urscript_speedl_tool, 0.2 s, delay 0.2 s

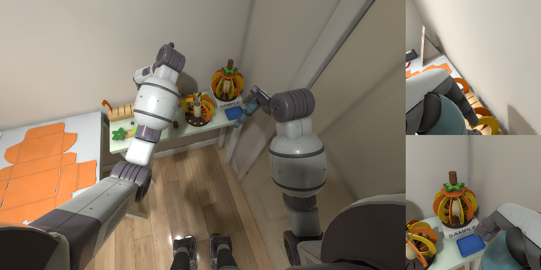R 164 546 433, -47 88 9, 41 12 91, 119, tips 21 -14 152, 30 130 154, 6 130 155. L -254 582 611, -10 96 26, 99 8 8, 0, tips 22 -44 153, 24 -74 155, 9 -55 93. Base. Camera 758, 0 86 51, 100 0 0

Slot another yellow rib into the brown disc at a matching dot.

speedl(in_tool([0.000, 0.000, 0.000, 0.00, 0.00, 0.00]), a=5) # right
rq_move(0) # right
set_thumb([0.000, 0.000, 0.000]) # right
set_index([0.000, 0.000, 0.000]) # right
set_middle([0.000, 0.000, 0.000]) # right
speedl(in_tool([0.021, -0.053, 0.043, 0.23, 0.10, -0.65]), a=5) # left
rq_move(254) # left
set_thumb([0.000, 0.000, 0.000]) # left
set_index([0.000, 0.000, 0.000]) # left
set_middle([0.000, 0.000, 0.000]) # left
set_base([0.000, 0.000, 0.00])
